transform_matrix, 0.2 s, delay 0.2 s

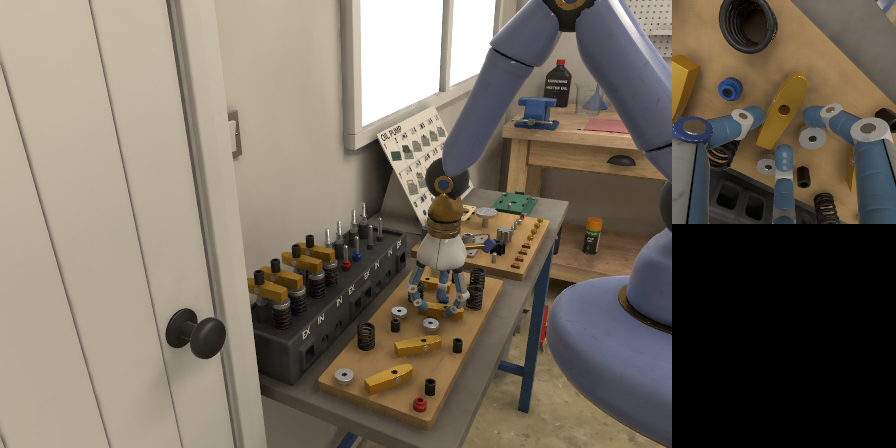R 431 11 54, 2 0 -100, -17 98 0, 39, tips 0 -28 146, 24 14 146, -24 14 146. Base. Camera 141 823 594, 49 -77 -40, -85 -52 -3
matrix: -0.985 -0.175 0.017 0.431 -0.175 0.985 -0.001 0.011 -0.016 -0.003 -1.000 0.054; gripper: 0.039; thumb: 0.000 -0.028 0.146; index: 0.024 0.014 0.146; middle: -0.024 0.014 0.146
base: 0.000 0.000 0.000

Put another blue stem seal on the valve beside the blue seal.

matrix: -0.948 0.318 0.014 0.433 0.318 0.948 0.002 0.001 -0.013 0.007 -1.000 0.073; gripper: 0.041; thumb: 0.000 -0.028 0.147; middle: -0.025 0.014 0.146
